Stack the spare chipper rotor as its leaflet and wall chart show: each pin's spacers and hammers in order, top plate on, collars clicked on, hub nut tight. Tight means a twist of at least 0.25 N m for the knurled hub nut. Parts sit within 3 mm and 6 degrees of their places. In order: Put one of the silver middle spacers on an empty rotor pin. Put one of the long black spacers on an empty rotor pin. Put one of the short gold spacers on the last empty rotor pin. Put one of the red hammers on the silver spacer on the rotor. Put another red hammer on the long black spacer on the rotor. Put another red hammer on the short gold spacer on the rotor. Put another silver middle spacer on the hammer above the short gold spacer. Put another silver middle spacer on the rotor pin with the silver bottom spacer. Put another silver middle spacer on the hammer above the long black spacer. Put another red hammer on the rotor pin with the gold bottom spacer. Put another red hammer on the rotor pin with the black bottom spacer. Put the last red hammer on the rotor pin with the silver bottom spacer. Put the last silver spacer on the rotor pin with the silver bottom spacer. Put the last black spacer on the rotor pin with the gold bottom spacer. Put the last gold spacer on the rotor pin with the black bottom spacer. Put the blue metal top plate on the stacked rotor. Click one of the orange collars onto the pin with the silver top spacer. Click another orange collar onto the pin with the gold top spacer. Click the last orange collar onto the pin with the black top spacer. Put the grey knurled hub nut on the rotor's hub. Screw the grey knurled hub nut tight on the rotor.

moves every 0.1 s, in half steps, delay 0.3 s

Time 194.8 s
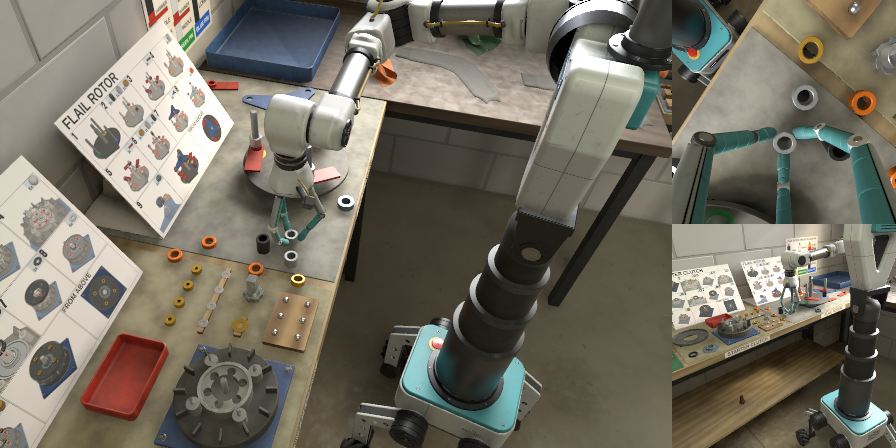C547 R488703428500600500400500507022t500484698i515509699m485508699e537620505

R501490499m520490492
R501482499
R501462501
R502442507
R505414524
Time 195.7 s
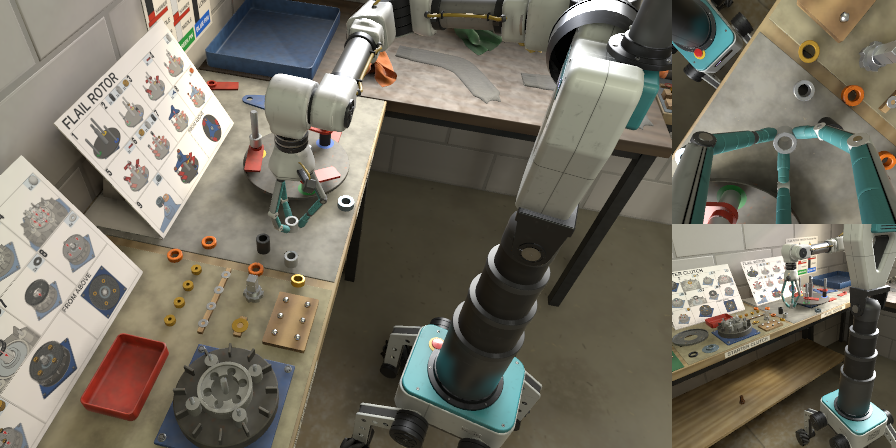C547 R488692431500600500400500507021t500484698i515509699m485508699e537615507

R522382585
R523396597
R526414608
R530444622
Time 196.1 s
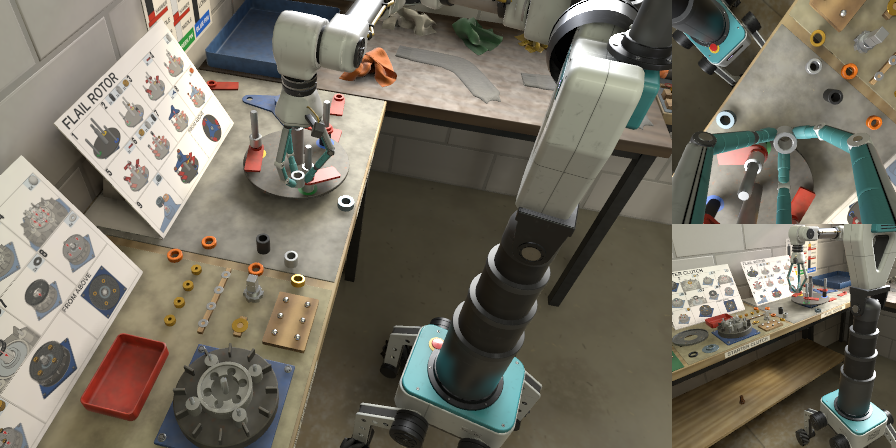C547 R491672444499600499400499507021t500484698i515509699m485508699e543603518

R531472632
R532490640
R533496641e606496565
R533498639500500497500t500513496m521492492
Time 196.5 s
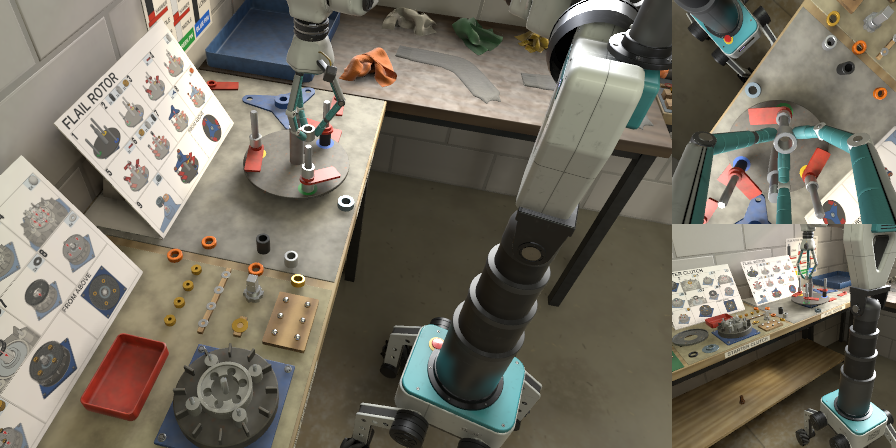C547 R496659463499600499400500507021t500484698i516509699m486508699e555595530

R531500632
R525508606
R518514578
R512512543
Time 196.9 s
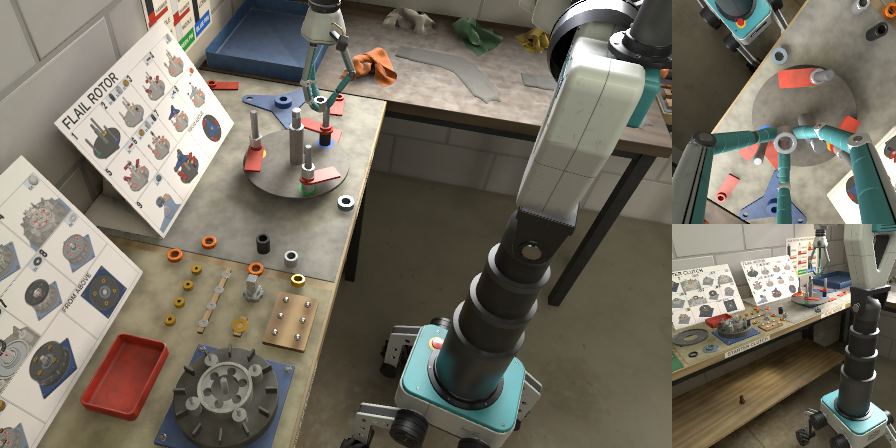C547 R501658488500600498400500507021t500484698i516509699m486509699e572595542

R505506518
hold
hold
hold
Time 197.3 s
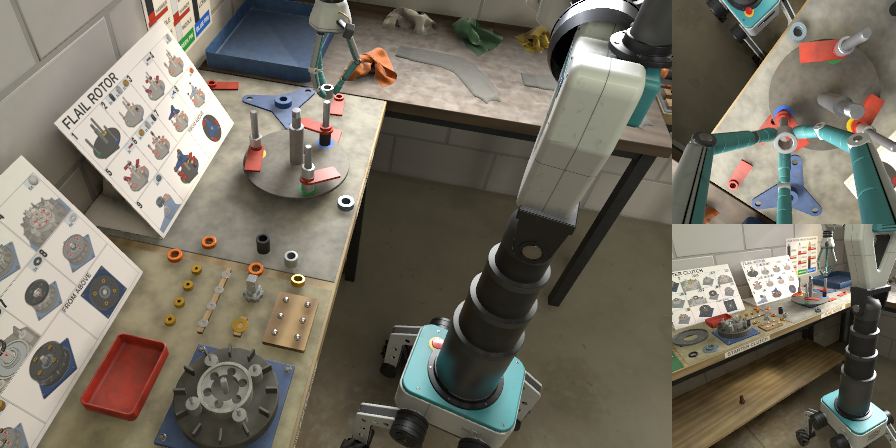C547 R504660501501600498400501507021t500485698i516509699m486509699e583596546

R503508497500500506500
R504518498500500508500
R504528498500500508500
R503530497
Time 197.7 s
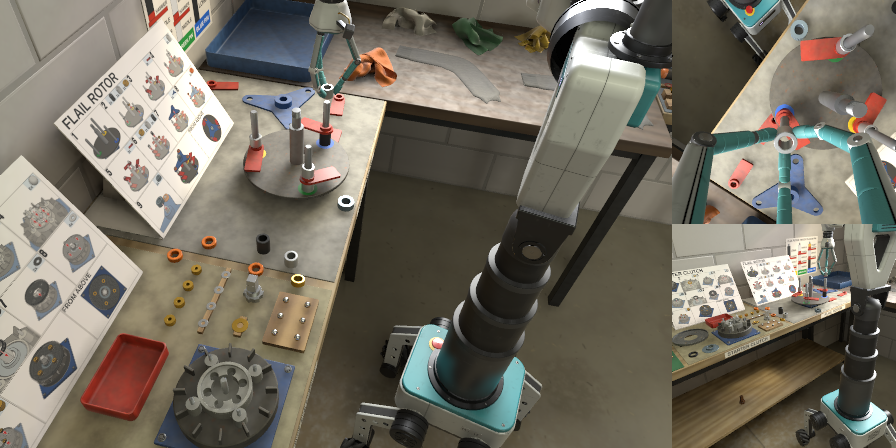C547 R504661501501600498400501507021t500485698i516509699m486509699e583596546

R501538496
R501546496i477489490m520491492
R501562499
R501574499e510530501
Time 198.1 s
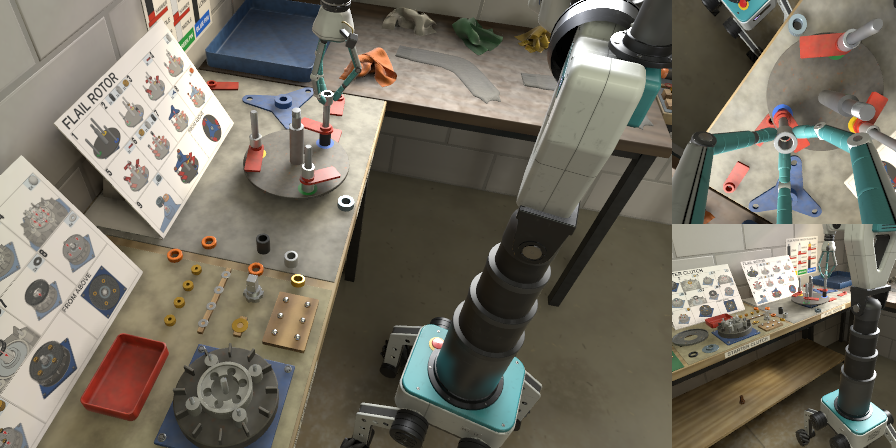C547 R504666501497600498400497507021t500485698i516509699m486509699e586599547

R501566499e506524500
R501546496
R501522496
hold
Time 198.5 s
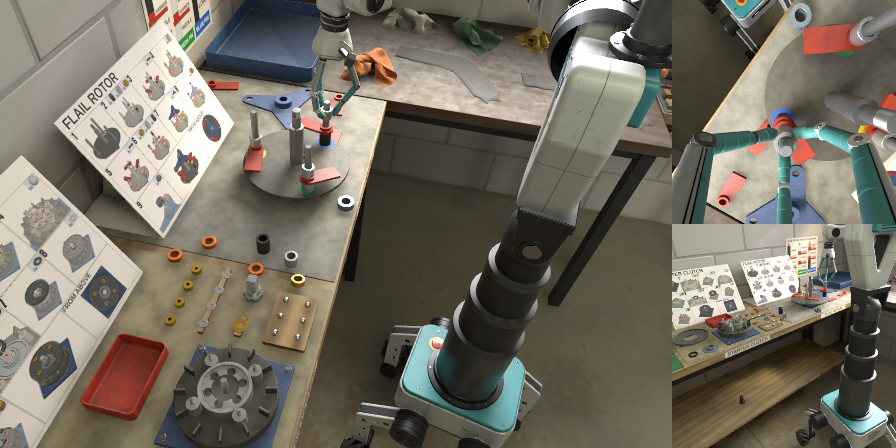C547 R504677502497600498400497507021t500485698i516509699m486509699e586603547

hold
hold
Rt500509498i482491494m515493495
Rt500503499i494497498m505498498
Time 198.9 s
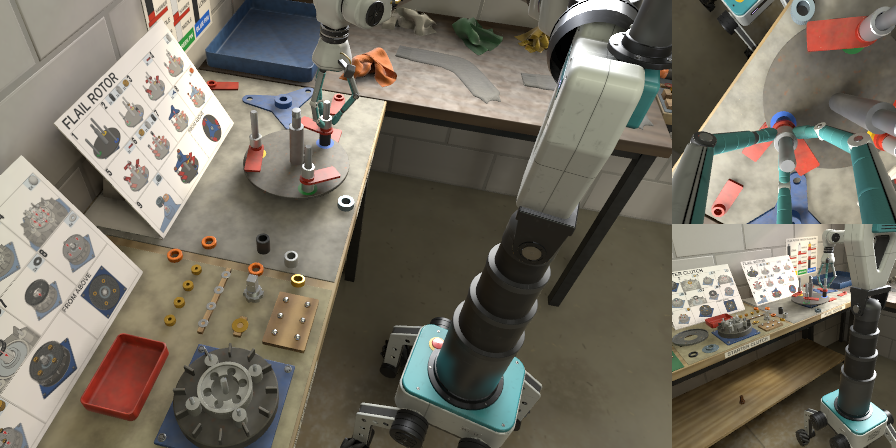C547 R504681501497600498400497507021t500485698i516509699m486509699e586605547

Rt500499500i501500500m499500500
R501492499t500499500i501501500m499501500
R501474499t500498500i501501500m499501500
R500448497t500498500i501501500m499501500
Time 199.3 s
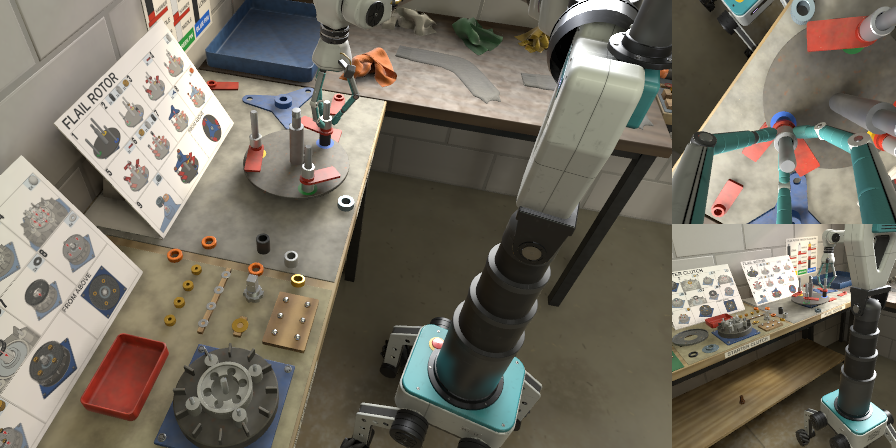C547 R504681501497600498400497507023t500484698i517510699m485509699e587605547

R500414497t500494500i504502500m495503500
R500390497t500492501i506503500m493504501
R503392497t500493501
R503412497t500496501m497501500
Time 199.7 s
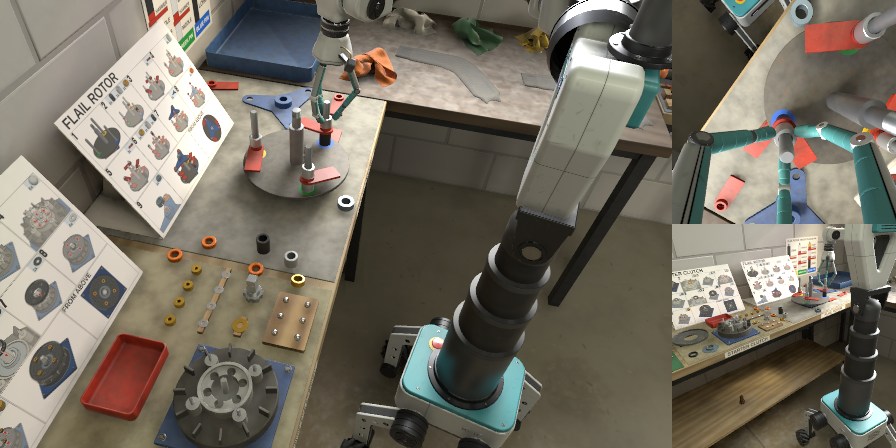C547 R504676502497600498400497507028t500481698i519511700m483511699e587604547

R503448497499500499500t500498500m498500500
R500474497
Rt500499500
hold
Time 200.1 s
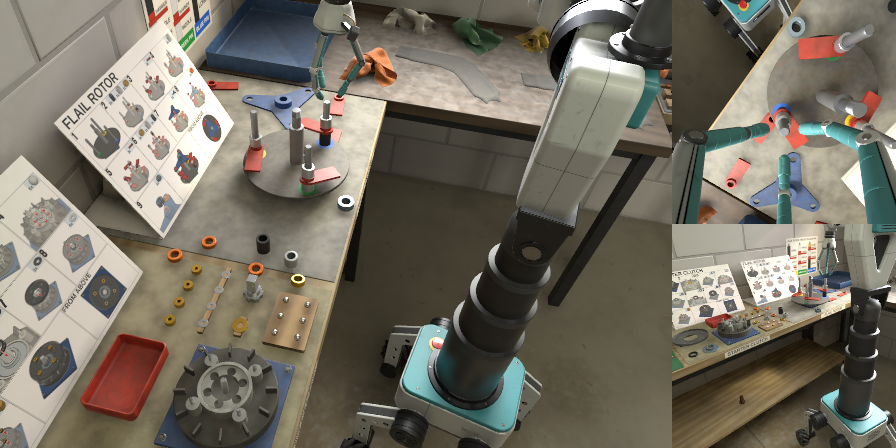C547 R504660501496600498400496507042t500473700i524514700m477514700e586597547

hold
Ri501501500
Rt500490502i509505502m491505502
Rt500468505i528516505m472516505
Rt500454503i545526502m455526502
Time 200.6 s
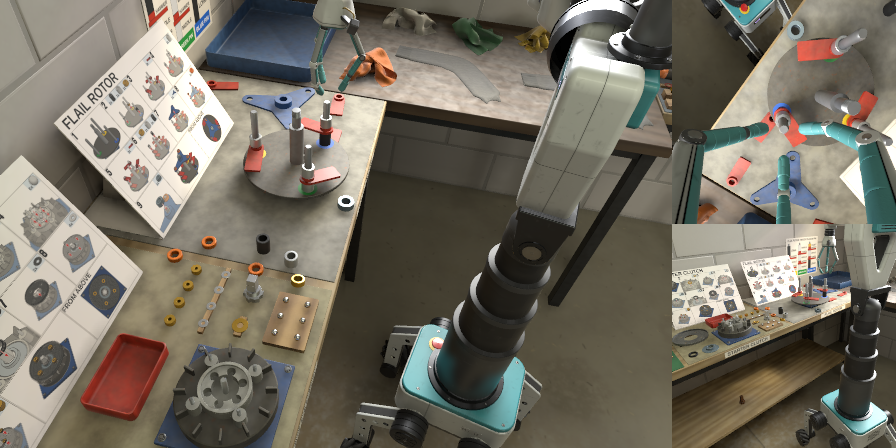C547 R504658501497600498400497507043t500472700i524514700m476514700e586596547

Rt500455498i546526497m454527497
Rt500466495i529517495m471517495
hold
hold
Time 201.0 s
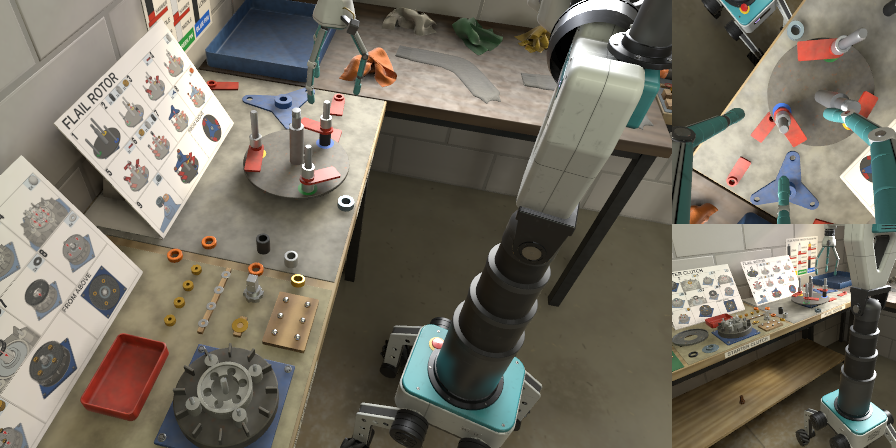C547 R504658501497600498400497507132t500429704i563537704m437536704e586596547

hold
Rt500503500i498499500m502499500e504494501
R501496499t500508500i493496500m507496500
R503496511500506500500t500512500i491495500m509495500
R505500527499516499500t500511499i491495499m509495499
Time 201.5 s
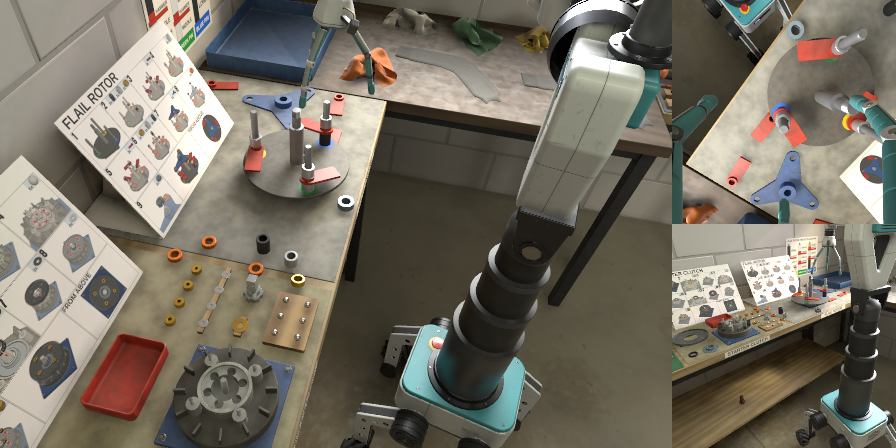C547 R504658501497600498400497507175t500404700i583548700m417548700e586596547

R508514545496540499500t500511499i491495499m509495499
R510532558491566498500t500512500i491495500m509495500
R512554570490584496500t500514501i490494500m510494500
R514568580488592495500t500514500i490494500m511494500
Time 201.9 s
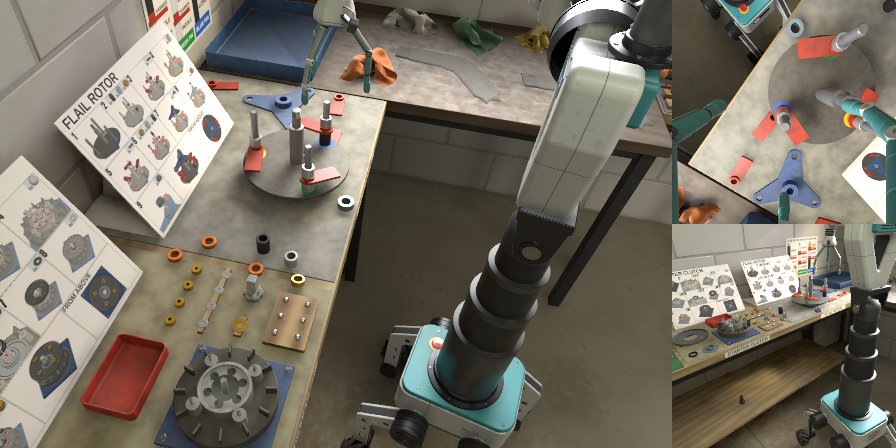C547 R504658503497600498401497510154t500417699i573542700m427542700e587595548

R514578589488596492500t500512500i490494500m510494500e551526509
R516580593488596492500t500512500i490494500m510494500e550522508
R516582593488596489500t500513500i490494500m510494500e538520505
R516582593490594488500t500512500i490494500m510494500
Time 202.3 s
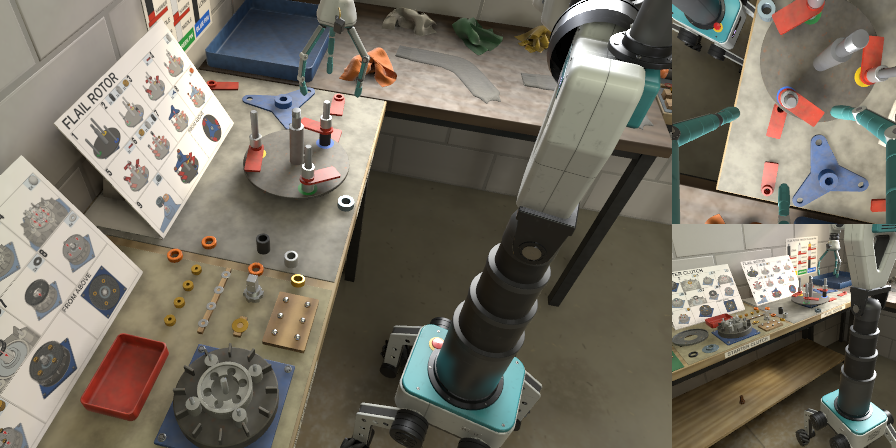C547 R506666515497600493414501551122t500435700i560534699m441534699e595599550

R514582589490594488500t500512495i490494500m510494500
R514582583491592486500t500512484i490494498m510494497
R512584570492580488500t500512474i490494488m510494487
R510586558494562489500t500505485i490494478m510494476
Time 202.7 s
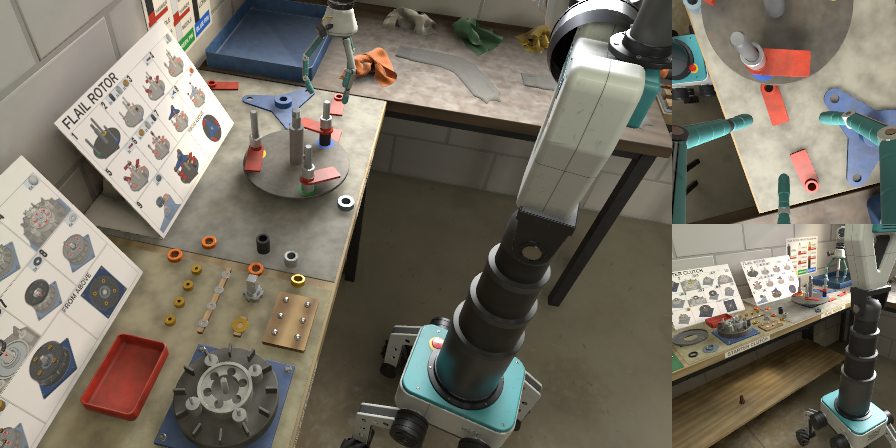C547 R509680530498599487456511589091t500452699i546527699m454527699e601603550

R506580538497538494500t500504487i491495473m507496478
R505568521t500502492i497499487m503499487
R503542508t500502499i499500501m502499500
Rt500508496i492495499m509495496
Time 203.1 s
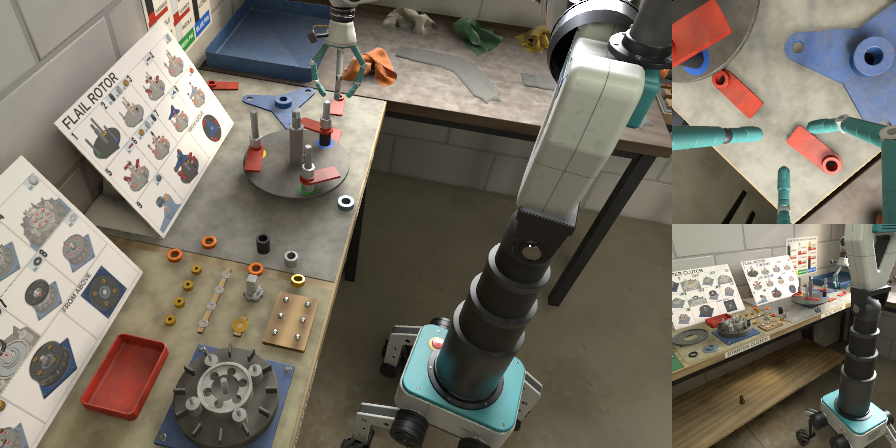C547 R510695543499598482504518598056t500467675i531518686m470517684e602607550

Rt500500498i499499494m501499495
R501498496
hold
Rm498501499
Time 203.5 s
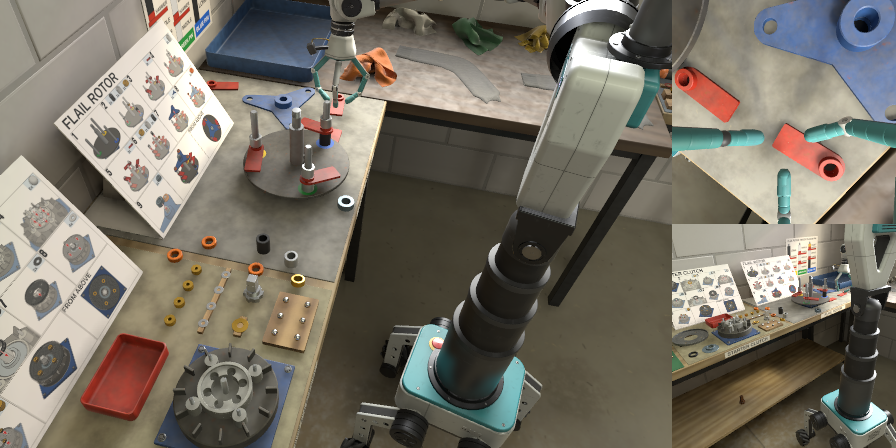C547 R511705547498598481512519597044t500472670i525514674m476514673e602611549

R501504496e496500499
R504518496500498500500e493500499
R504526496e494506497
R503528497
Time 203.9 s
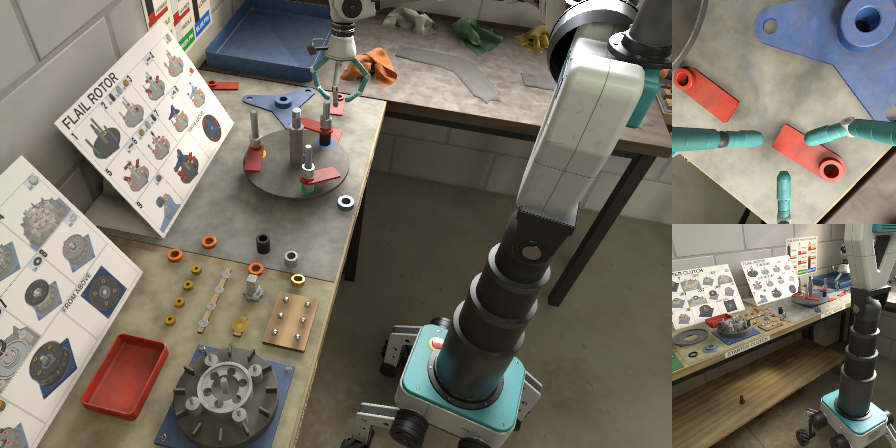C547 R511705547498598481512519597048t500470667i526515668m474515668e602611549

R503524497
R501520499
R501514499
R501508499
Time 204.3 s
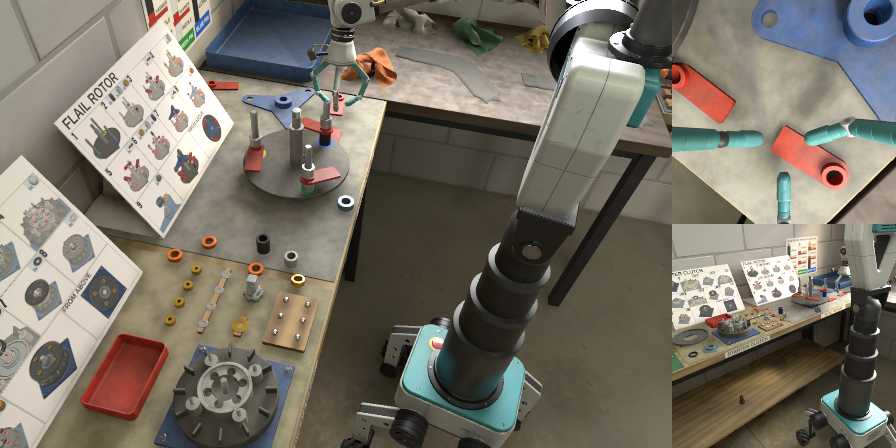C547 R511709546498598481511519598048t500470667i526515668m474515667e601611549

hold
hold
hold
R501498496t500503500i498499500m503499500
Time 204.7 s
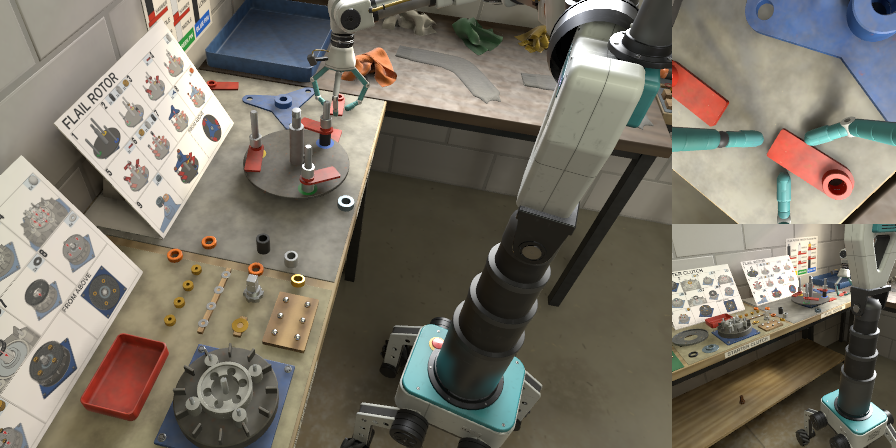C547 R511712546498598481511519598048t500470667i526515668m474515667e600613549

R500500497t500508500i493496500m507496500
R500502497t500512500i490494500m510494500
R500504497t500503500i499500499m502499500
Rt500499498i496499497m504499497
Rt500503495i490496494m510496494
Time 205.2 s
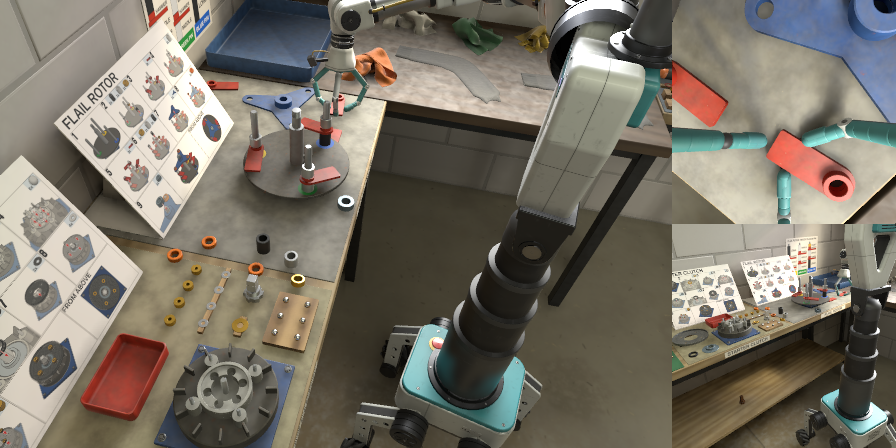C547 R511712546498598481511519598038t500476667i523513668m478513668e600613549

Rt500511492i483491491m516492491
Rt500510494i482492491m517492491
Rt500505498
R503496497i483496492
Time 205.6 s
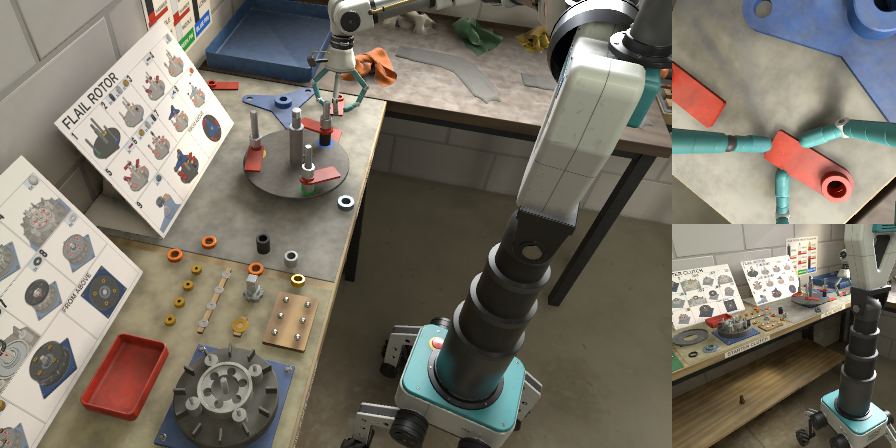C547 R511713546498598481511519598033t500481663i522510666m478510666e600613549

R503488497
R501480499
R500466497
R501458499
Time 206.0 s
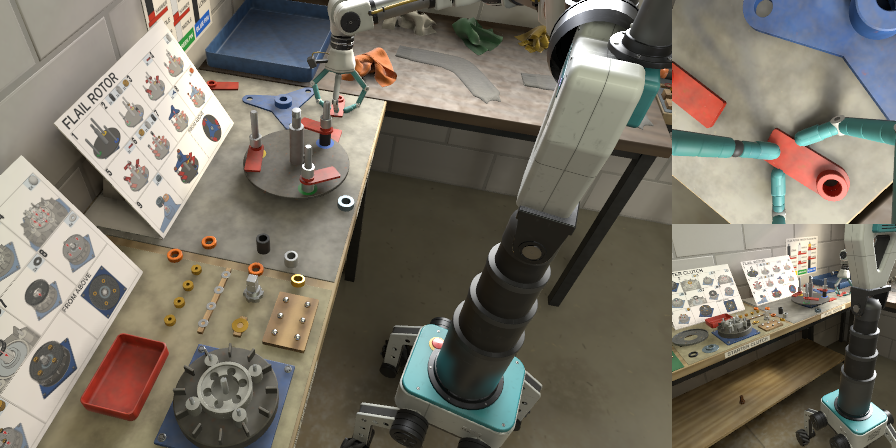C547 R511713546498598481511519598026t500489660i522506665m478506665e600613549

R501452499
R501452499
R500464497
hold
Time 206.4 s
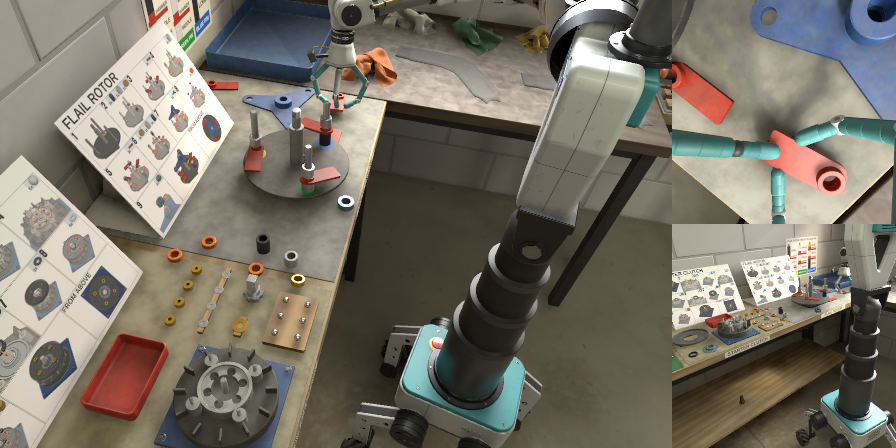C547 R511708546498598481511519598026t500489659i522506665m478506665e601612549

hold
hold
R495476485
R486456468
